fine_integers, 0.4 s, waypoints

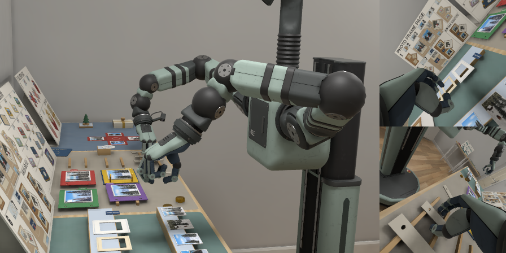R 389 -322 18, 0 0 -100, -10 100 0, 31, tips 13 17 105, 20 61 105, 5 61 105, -9 34 55. L 469 330 134, 1 -1 -100, -100 0 -1, 9, tips 15 -24 91, 15 -55 92, 5 -37 62, -8 -34 55. Base. Camera 648 1364 469, -22 -96 -19, -97 22 3
38906,-32212,1784,1508,-31379,38,3115,1270,1748,10462,1982,6114,10534,528,6132,10487,-862,3357,5494,46854,33001,13427,-22179,22227,-158,888,1459,-2436,9055,1483,-5472,9191,541,-3696,6203,-833,-3357,5506,0,0,0

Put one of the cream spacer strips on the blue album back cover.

38858,-32174,1748,1495,-31377,36,1642,1281,2538,10463,1983,5253,10537,526,5450,10488,-863,3366,5538,46906,33019,13431,-22183,22230,-162,871,1465,-2400,9040,1484,-5471,9185,542,-3700,6217,-832,-3365,5458,-4,-14,0
